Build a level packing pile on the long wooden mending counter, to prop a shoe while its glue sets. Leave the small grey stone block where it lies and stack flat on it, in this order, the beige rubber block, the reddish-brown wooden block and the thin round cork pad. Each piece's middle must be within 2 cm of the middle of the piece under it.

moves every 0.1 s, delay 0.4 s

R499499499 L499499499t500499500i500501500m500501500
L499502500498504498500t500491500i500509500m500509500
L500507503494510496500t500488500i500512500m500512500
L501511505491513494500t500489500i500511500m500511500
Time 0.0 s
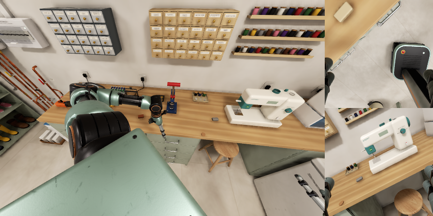C547 R653633266524515596588538472126t500425646i512574647m488574647e574623164 L491658350500600500562500421126t500575645i512426647m488426647e416574337

L502511506491514492500t500491500i500511500m500511500
L502510507492514490500t500493500i500511500m500511500
L503510508493514489500t500494500i500511500m500511500
L504510509495514487500t500494500i500511500m500511500
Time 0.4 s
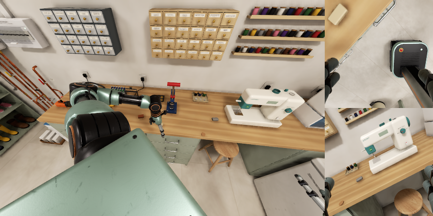C547 R653634266524515596588538472126t500425646i512574647m488574647e574623165 L491660351504600492552491415109t500564646i512437647m488437647e416576336

L504509509497513486500t500494500i500511500m500511500
L504508511498512486500t500493500i500511500m500511500
L504507513499512485500t500492500i500512500m500512500
L504507514501511484500t500491500i500512500m500512500
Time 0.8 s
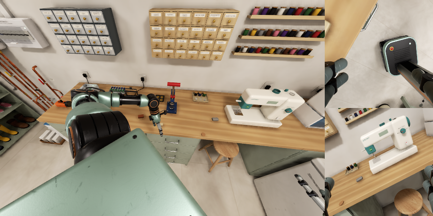C547 R653633266524515596588538472126t500425646i512574647m488574647e574623164 L493665354517596480532475408089t500556646i512450647m488450647e416580334

L503507515503510484500t500491500i500512500m500512500
L502506517505509484500t500491500i500505500m500505500
L501506518507508484500t500491500i500505500m500505500
L500506519508507484500t500489500
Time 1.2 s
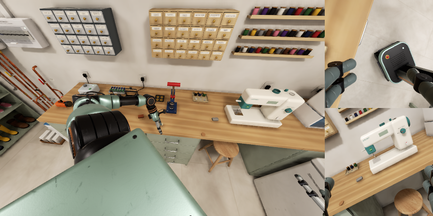C547 R653633266524515596588538472126t500425646i512574647m488574647e574623164 L495668360533591474510469405067t500547646i512463647m488463647e416584332

L499507521510507484500t500496499i500505499m500505499
L497507522511506485500t500486497i500512497m500512497
L495507523513504486500t500497499i500502499m500502499
L493508524515503487500t500489498i500505499m500505499
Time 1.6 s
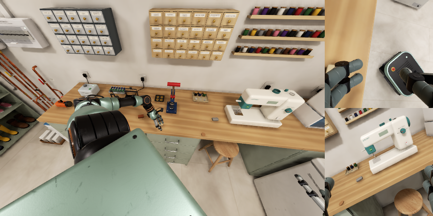C547 R653633266524515596588538472126t500425646i512574647m488574647e574623164 L497671368550583476492477403049t500537646i512470647m488470647e417588330

L491510524516503489500t500502501i500494501m500494501
L491514521514502491500i500495501m500495501
L493520516511501494500
L496518508507500497500
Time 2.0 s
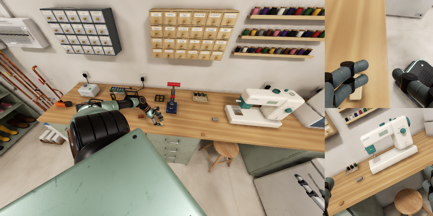C547 R653633266524515596588538472126t500425646i512574647m488574647e574623164 L495675378565575486482497402034t500528644i512476645m488476645e418593328

L499509502503500499500
hold
hold
hold
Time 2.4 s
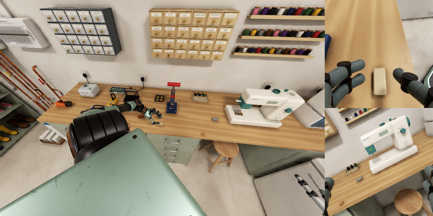C547 R653633266524515596588538472126t500425646i512574647m488574647e574623164 L493682386572569496481514403040t500530645i512472646m488472646e423600325

hold
L499498499
L499498498
L499498498
hold
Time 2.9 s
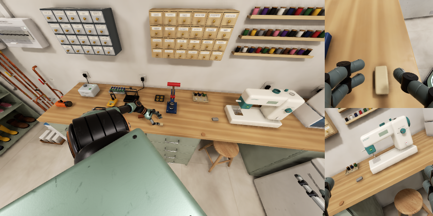C547 R653633266524515596588538472126t500425646i512574647m488574647e574623164 L493682386572569497481515403041t500530645i512472646m488472646e423601325

hold
L500500498
L503508498500498500500
L505517497500496500500
L504521498500496500500
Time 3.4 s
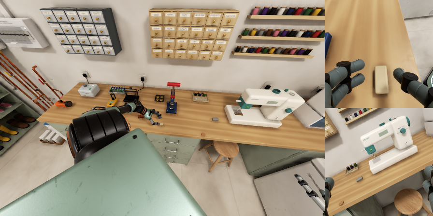C547 R653633266524515596588538472126t500425646i512574647m488574647e574623164 L492682386572569497481515403041t500530645i512472646m488472646e423600325

L501521498500497500500
L500518499
L500513499
L500506499
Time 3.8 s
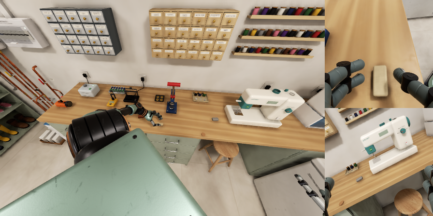C547 R653633266524515596588538472126t500425646i512574647m488574647e574623164 L494688385572569499485515402041t500530645i512472646m488472646e426605323

hold
hold
hold
Lt500497500i500504500m500504500
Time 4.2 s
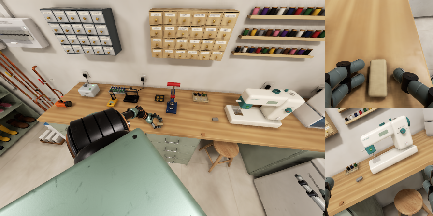C547 R653633266524515596588538472126t500425646i512574647m488574647e574623165 L494694385572569500486515402041t500530645i512472646m488472646e431609322

Lt500496500
Li500504500m500504500
Lt500496500i500504500m500504500
Lt500496500i500504500m500504500
Li500504500m500504500
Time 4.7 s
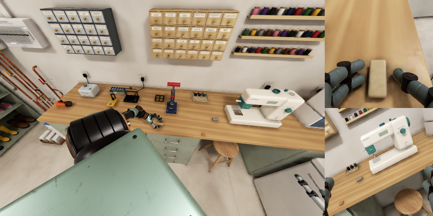C547 R653634266524515596588538472126t500425646i512574647m488574647e574623165 L494694385572569500486514402037t500528645i512474646m488474646e431609323

Lt500496500i500504500m500504500
Lt500496500i500504500m500505500
Li500504500
Lt500496500i500504500m500501500
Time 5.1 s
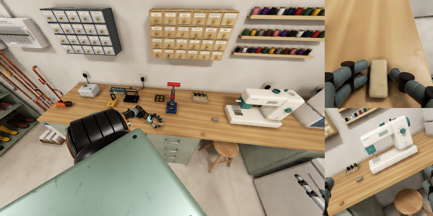C547 R653633266524515596588538472126t500425646i512574647m488574647e574623165 L494694385572569500486515402029t500523645i512478646m488476646e431609322

Lt500496501i500504501
Li500504501
Lt500499499i500501499m500502499
L499501498t500496498i500504498m500505499
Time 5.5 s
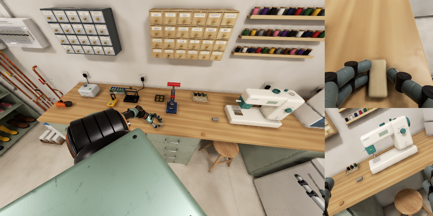C547 R653633266524515596588538472126t500425646i512574647m488574647e574623165 L494694386572569501486515402022t500519645i512483646m488476647e431609322

Lt500493496i500507496m500508498
Lt500492497m500509498
L499499498i500508497m500509498
L498491498i500509497
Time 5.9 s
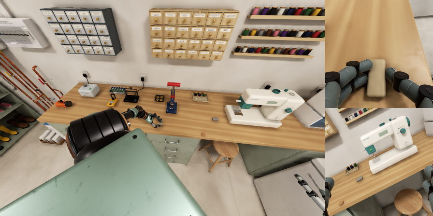C547 R653633266524515596588538472126t500425646i512574647m488574647e574623165 L494694386572569501486515402021t500517645i512483647m488476646e431609322

L500480499
L507466500500499500500t500497499i500506498m500504499
L516459500500498500500
L527460501500497500500t500496499
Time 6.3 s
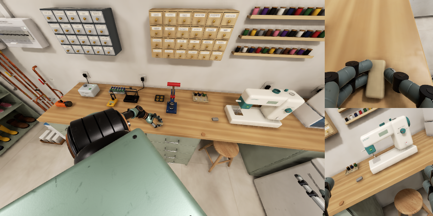C547 R653633266524515596588538472126t500425646i512574647m488574647e574623164 L494693385572569500486515402018t500516644i512483647m488479646e429608322

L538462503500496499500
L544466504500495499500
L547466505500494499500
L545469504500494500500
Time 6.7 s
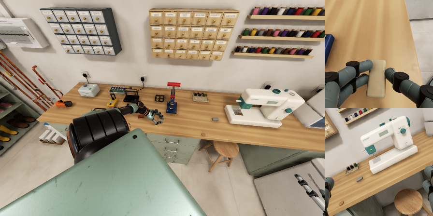C547 R653633266524515596588537472126t500425646i512574647m488574647e574623164 L501678386571570502489515402018t500517645i512483646m488479646e422599325

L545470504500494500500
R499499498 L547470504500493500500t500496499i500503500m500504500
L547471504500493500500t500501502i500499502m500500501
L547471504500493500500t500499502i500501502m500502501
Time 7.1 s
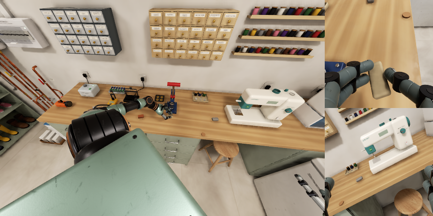C547 R653634266524515596588538472126t500425646i512574647m488574647e574623164 L519665388571570508496515401012t500514644i512487645m488481646e426601327

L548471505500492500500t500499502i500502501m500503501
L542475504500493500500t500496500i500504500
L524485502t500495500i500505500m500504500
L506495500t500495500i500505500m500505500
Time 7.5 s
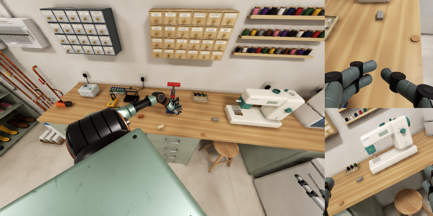C547 R653633266524515596588538472126t500425646i512574647m488574647e574623164 L539653391570570515506515401010t500512645i512488646m488483646e439609328

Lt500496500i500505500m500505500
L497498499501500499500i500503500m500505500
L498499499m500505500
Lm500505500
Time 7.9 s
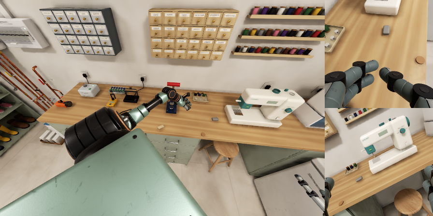C547 R653634266524515596588538472126t500425646i512574647m488574647e573623164 L550647392569570519512514402000t500508645i512493647m488487647e450613328

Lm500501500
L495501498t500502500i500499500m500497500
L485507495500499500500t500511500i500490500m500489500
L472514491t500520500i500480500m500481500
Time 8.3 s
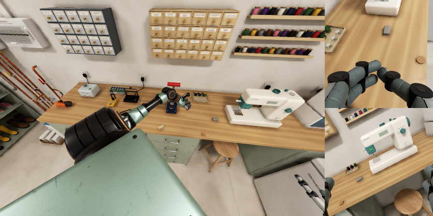C547 R653633266524515596588538472126t500425646i512574647m488574647e574623164 L550647392570569519512515402000t500506645i512495647m488493647e450613328

L462520489501498500500t500522500i500478500m500481500
L457523488501497500500m500486500
L455525487500496500500
L455525486500496500500
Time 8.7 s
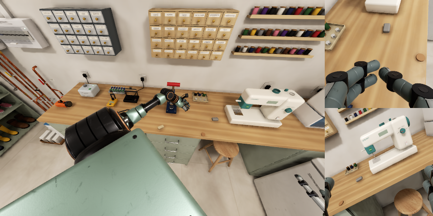C547 R653634266524515596588538472126t500425646i512574647m488574647e573623164 L544650391569569520513515402011t500515646i512488647m488485647e442612327

L456526486501497500500
L455527486501497500500
L455526486500496500500
L455527486500496501500
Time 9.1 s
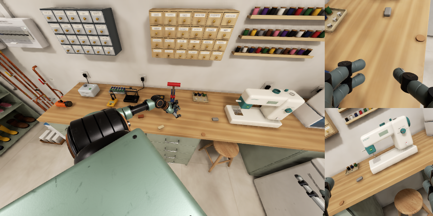C547 R653633266524515596588538472126t500425646i512574647m488574647e574623164 L527660386568569524518516403041t500530646i512472647m488471647e425603325

L456528487501497501500
L463528489501498500500
L474528492500498500500
L486522495
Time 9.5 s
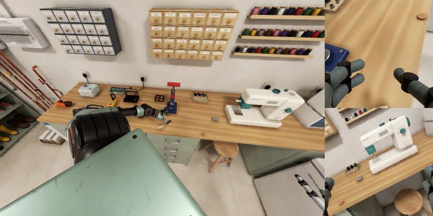C547 R653633266524515596588538472126t500425646i512574647m488574647e574623164 L508672380566569528523517404042t500530645i512472647m488471647e413593322

hold
L499502499
hold
hold
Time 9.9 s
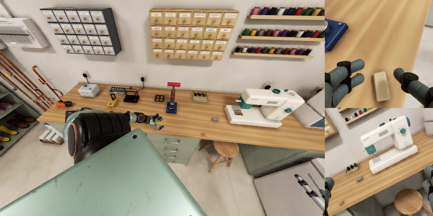C547 R653633266524515596588538472126t500425646i512574647m488574647e574623165 L497683377566569530526517405042t500530645i512472647m488471647e411596317

hold
R499499498 L499507500502501501500
L498515500503502502500
L499519499503502501500
L500517499
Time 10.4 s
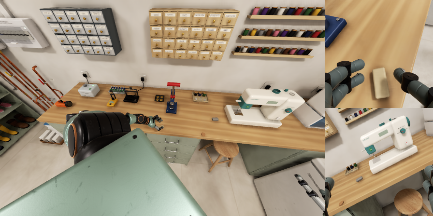C547 R653634266524515596588538472126t500425646i512574647m488574647e574623165 L497684377565569530526517405042t500530645i512472647m488471647e411596316

L500514499
L499509499
L498505499
L499502499
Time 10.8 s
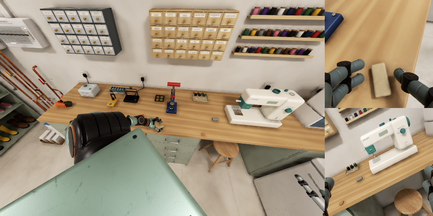C547 R653634266524515596588538472126t500425646i512574647m488574647e574623164 L496691378565569531523521405042t500530645i512471647m488471647e415604312

hold
hold
Lt500497501i500505500m500504500
Lt500496501i500506500m500505500
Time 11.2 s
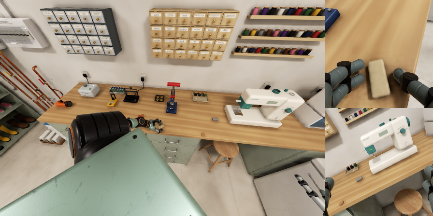C547 R653634266524515596588538472126t500425646i512574647m488574647e574623165 L497693378565569531523521405041t500529645i512471647m488471647e416606311

Lm500505500
L499502501501500501500t500495500i500506500m500505500
Lt500494500i500506500m500505500
Lt500494500i500506500m500505500
L498501500t500495500i500506500m500505500
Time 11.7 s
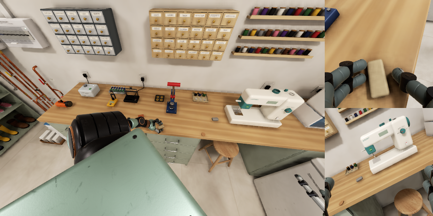C547 R653634266524515596588538472126t500425646i512574647m488574647e574623165 L497693378565569531523520405033t500526646i512476647m488475647e417606311

Lt500495500i500506500m500505500
Lt500495500i500506500m500502500
Lt500500499i500506500m500500499
Lt500500499i500507499
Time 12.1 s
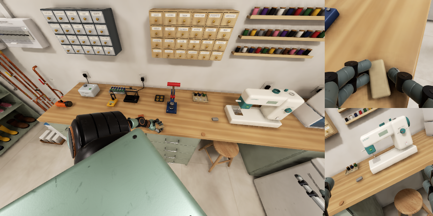C547 R653634266524515596588538472126t500425646i512574647m488574647e574623165 L497694378565569531523521405022t500521646i512483647m488480647e417607311

Li500508499
Li500508499
Lt500499500i500508499
Lt500499500i500509499m500499501
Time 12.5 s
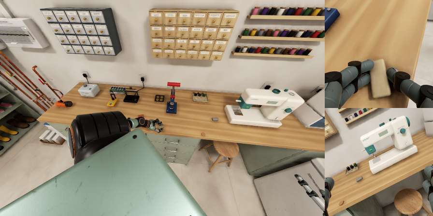C547 R653634266524515596588538472126t500425646i512574647m488574647e574623165 L497694378565569531523521405020t500520646i512486648m488481647e417606311

Lt500496499i500507497m500502500
Lt500492497i500509496m500505499
Lt500489496i500511495m500507498
Li500511495
Lt500490497m500506498
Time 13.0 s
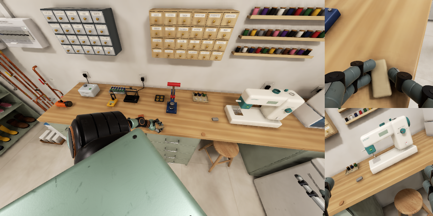C547 R653634266524515596588538472126t500425646i512574647m488574647e574623165 L497693378565569532523522405020t500522646i512488649m488480646e417606311

hold
Li500508497
Li500506498m500507498
L499499499
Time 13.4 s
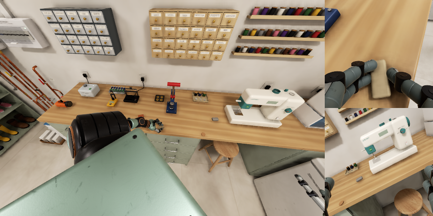C547 R653634266524515596588538472126t500425646i512574647m488574647e574623165 L497693378565569532523522405015t500519645i512491647m488482646e416606311

L498491500
L500480500m500508497
L508467501t500495498i500499501m500508497
L518460501i500497502
L530459503i500496502
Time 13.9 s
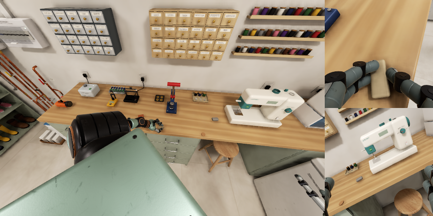C547 R653634266524515596588538472126t500425646i512574647m488574647e574623165 L497693378565569531523522405013t500518645i512493646m488482646e416605311

L539464504i500498501
L546465506500499499500
L545468506
L546468506500499500500
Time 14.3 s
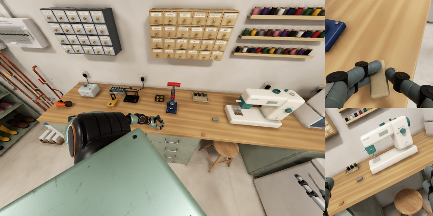C547 R653633266524515596588538472126t500425646i512574647m488574647e574623164 L501680378565570531522522405013t500518645i512494646m488481646e412596318

L545470506500499500500
L548470506
L548471506500499500500
L547472506
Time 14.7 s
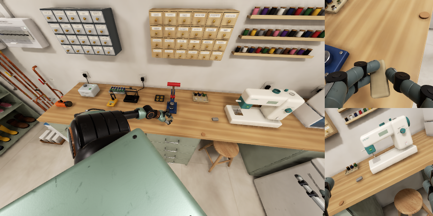C547 R653634266524515596588538472126t500425646i512574647m488574647e574623164 L520666381565569532523521405013t500518645i512493646m488481646e420602321

L547472506
L547473506
L548472506500499500500
L547472506
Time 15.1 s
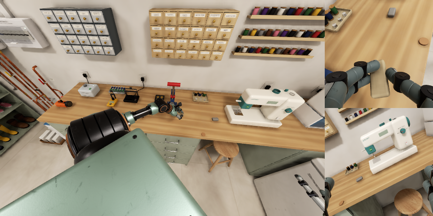C547 R653633266524515596588538472126t500425646i512574647m488574647e574623164 L540654384564570532525521405013t500518645i512493646m488481646e440615320

L547472506
L547473506501499499500
L547473506
L546473506500499500500t500493498m500509497
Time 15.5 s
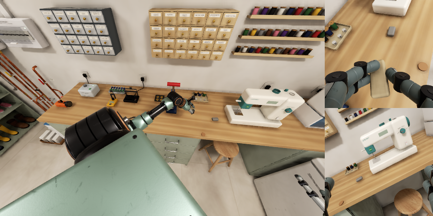C547 R653634266524515596588538472126t500425646i512574647m488574647e573623164 L560643387564570533525521406013t500518645i512493646m488482646e464620321

L546472506t500494498
L547472506t500493497
L546473506t500492497i500501500m500510496
L539476505m500511496
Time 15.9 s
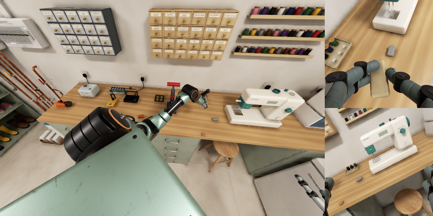C547 R653634266524515596588538472126t500425646i512574647m488574647e573623164 L580632390564569533526521406013t500518645i512493646m488482646e488616322

L531479504501499500500t500492497
L516489502
L504495501t500495498m500509497
hold
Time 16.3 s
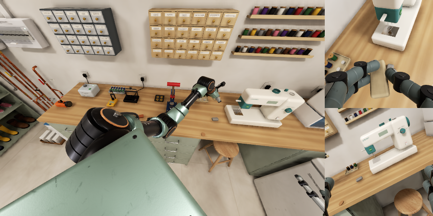C547 R652634266524515596588538472126t500425646i512574647m488574647e573623164 L600622393563570533526521406013t500517645i512493646m488482646e508604324

L497498500500500499500
hold
hold
R499501500 L499502499
